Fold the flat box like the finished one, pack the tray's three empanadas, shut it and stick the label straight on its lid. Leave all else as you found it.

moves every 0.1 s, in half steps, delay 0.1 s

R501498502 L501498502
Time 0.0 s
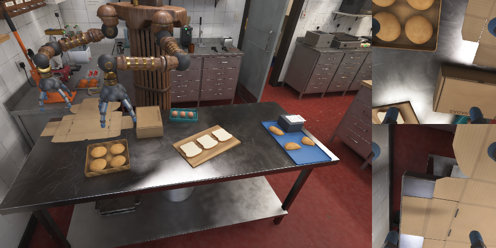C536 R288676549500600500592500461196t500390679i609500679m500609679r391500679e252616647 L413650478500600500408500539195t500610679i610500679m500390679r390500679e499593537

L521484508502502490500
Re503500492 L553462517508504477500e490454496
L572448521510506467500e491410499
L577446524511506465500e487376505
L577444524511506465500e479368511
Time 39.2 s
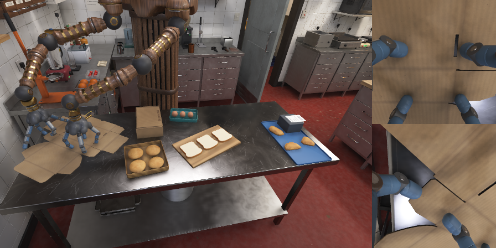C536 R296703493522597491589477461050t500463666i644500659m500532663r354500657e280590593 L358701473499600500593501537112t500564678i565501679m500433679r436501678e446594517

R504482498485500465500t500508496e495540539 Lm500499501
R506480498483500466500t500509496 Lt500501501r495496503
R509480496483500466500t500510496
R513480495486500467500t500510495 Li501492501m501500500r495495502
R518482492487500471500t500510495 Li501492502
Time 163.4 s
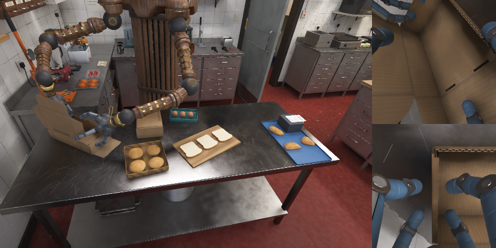C536 R309684510498600500536501407056t500462679i538500679m500538679r462500679e274592605 L368683482414549516530523592175t500601680i590500681m500407681r412500681e513629529

R483482507509500516500 Lm500501500
R489506505507500512500
R495514504
R500512500
R501514502501500502500
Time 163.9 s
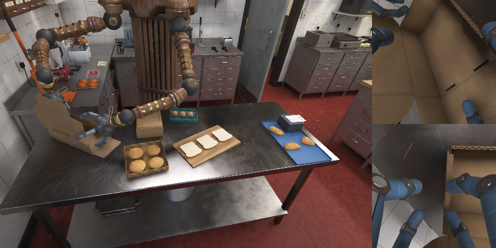C536 R305681512488599505535509407056t500462679i537500678m500538679r462500679e274586601 L368683481414549516530523592175t500601680i590500681m499407681r412500681e513629529

R499516503
R499516503i501501501 Lm501501500
Lt500497500
Ri502501502 Lt500496500
Ri503502502m502502502 Lt500497500m501501501
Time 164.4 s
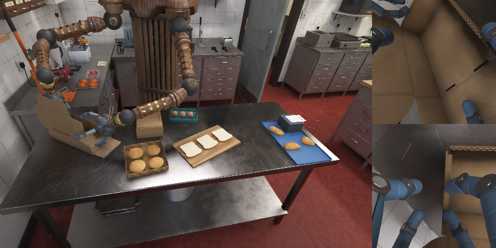C536 R306681512488599505535509407055t500462679i536499678m499537678r462500679e274586601 L368683482414549516530523592173t500600680i590500681m500407681r412500681e513630529

Lt500497500
Lm501501501r459502487
Ri503502502
Ri504502503m502503502 Lt500498500
Ri504503503 Lt500498500
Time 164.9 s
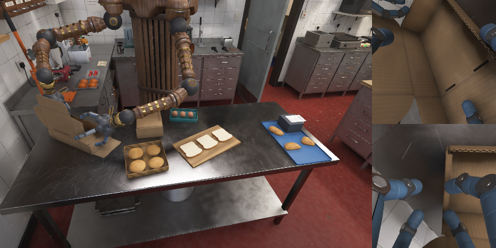C536 R306681512488599505535509407055t500462679i537499678m499537678r462500679e274586601 L368683482414549516530523592172t500598680i590500681m500406682r412500681e513630529

Rm503503502
Lt500499500
L500516500t500501500i501500500m500501500r458503486
Ri505502502m503503502 L502512499500500500500t500506500i508500499m500495499r451503482
L504508498499500498500i507500499m500495498
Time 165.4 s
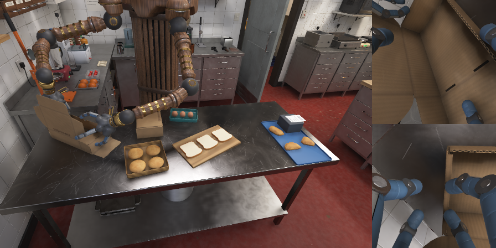C536 R306681512488599505535509407056t500462679i537500679m500537679r462500679e274586601 L368683482414549516530523592172t500598680i590500681m500407682r412500681e513630529

L507504497500500496500t500507499i511500498m501489497r446502478
L510504493500498496500t500500499i505500499m501493498r449502479
Ri504502502 L510504493498498494500t500504500i510500499m501488498r446502475e504484490
L516502491499498492500t500499500i504500499m501494498r450502475e504476485
Rm501503502 L524496485499500487500t500506500i508500499m501490498r447502472e507468482
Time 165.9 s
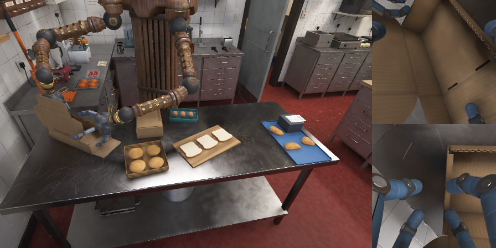C536 R305681512488599505535509407056t500462679i538500679m501538679r462500679e274586602 L368681481416551515530523592194t500606679i604500680m500392678r400500681e514627527

L534490479500502485500t500501500i502500500m500498500r454502474e509458475
L549484473504506479500t500507498i508500498m500496499r456503472
L562480467509510475500t500504498i504500498m499500499r466503475
Rm501504502 L569474468511512474500t500505498i505500498r480502483
Ri504504503 L577466472511514474500t500493501i496500501m500505502r501499498e497432468
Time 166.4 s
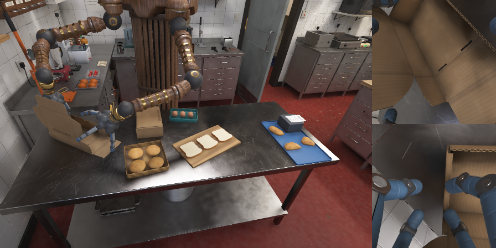C536 R306681511488599505535509407055t500462679i538499679m500536679r462500679e274586602 L381676474427565521538514591195t500612677i611500678m500387677r353502655e517614519

R500514504m501506502 L585460475511514476500t500493502i496500501m500506502r516498510e501430471
L575464481510510478500t500498501m500508502r518498510
Rm501506502 L542482491t500499501i496500501m500504501r513499508
Ri505504502 L512496497t500499500m500502500r512500507
Lt500497500i497500500m500501500r511500507
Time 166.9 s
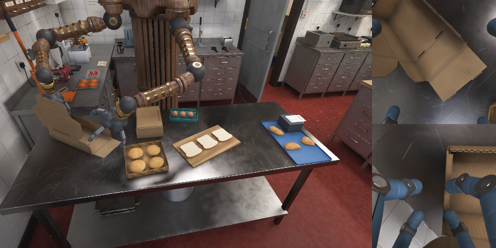C536 R306681512488599506535509407056t500462679i537500679m500537679r462500679e274586602 L398669470440574531547501588194t500608679i607500679m500394679r373500668e519599514

Ri506504502 Lt500498500r513500508
Rm501506502 Lt500503500r511500507
L501498502500502500500t500502500r510500505
Lt500500499r502500501
Lt500494501i492500502m500509502r504500501
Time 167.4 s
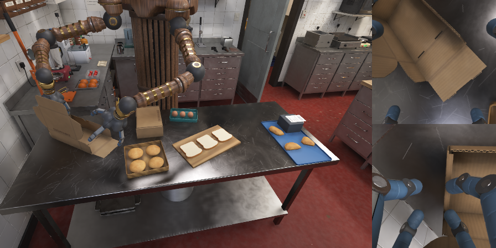C536 R305681512488599505535509407056t500462679i538500679m500538679r462500679e274586602 L397669470441574532548501588192t500607679i604500679m500395679r389500678e519599514

R499512503t500496500i510504502m501510502r496500500 L500500500t500498500i496500500m500503500r506500501
R499502503t500491500i517504502m501517502r491500500 L499500498t500496500i495500500m500504500r508500501
R501492502i518503502m500518502 L501500497498502501500i497500499m500502499r507500501
R506484499i516501501m500515501 L501498497496502502500t500497500i496500500m500503500r506500501
R514478496498500501500i500498499m499500499 L504496498496502502500t500497500i496500500m500504500r505500500
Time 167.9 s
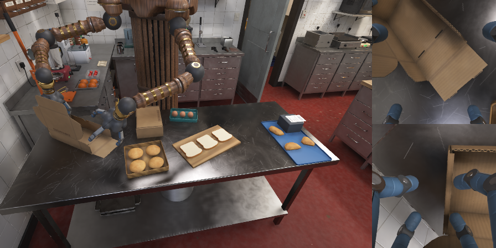C536 R305680512488599506535510407079t500454679i552503680m501552680r455500679e274586602 L397669469441574532549501587180t500601679i597500679m500402679r398500679e518599514

R527484491497500497500i493497499m499494499 L504496500t500497500i495500500m500504500r505500500
R539492485498500494500i492497499m499492499e512504477 L504498498499502503500t500496500m500504500r504500500
R548500480497500493500e517508469 L501498497497502503500t500496500i496500500m500504500r504500500
R552504474496500491500 L501500497496502502500t500496500i495500500m500504500r504500500
R554504475496500491500 L502500499498502501500t500497500i495500500m500504500r504500500
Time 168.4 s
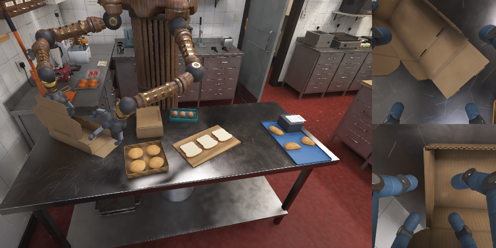C536 R314678507492600503535506407075t500453679i548500679m500548679r453500679e276585598 L397669468440574531550504586168t500595679i591500679m500407679r405500679e518600514

R553504475496500491500 L502498499498502501500t500497500i495500500m500504500r504500500
R543510479495500493500 L502498499498502501500t500497500i495500500m500504500r505500500
R535518485495500493500 L502498499498502501500t500496500i495500500m500504500r505500500
R523526492e513518486 L502498499499502503500t500496500i495500500m500504500r505500500
R510532498 L502498499499502503500t500496500i495500500m500504500r505500500
